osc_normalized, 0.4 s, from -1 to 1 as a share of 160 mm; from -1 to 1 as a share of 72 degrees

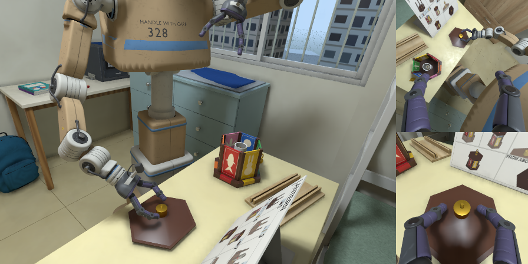R 435 -224 63, 57 59 -57, 72 -69 0, 58, tips 0 -38 146, 0 37 146. L 263 101 521, 14 -47 -87, -55 -77 33, 126, tips 0 75 146, 0 -74 147. Base. Camera 914 -453 597, -72 53 -45, 56 82 7

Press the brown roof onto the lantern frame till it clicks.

[0.014, 0.009, -0.073, 0.000, 0.000, 0.000, 0.06, 0.000, 0.000, 0.000, 0.000, 0.000, 0.000, 0.000, 0.000, 0.000, 0.000, 0.000, 0.000, -1.00, 0.000, 0.000, 0.000, 0.000, 0.000, 0.000, 0.000, 0.000, 0.000]
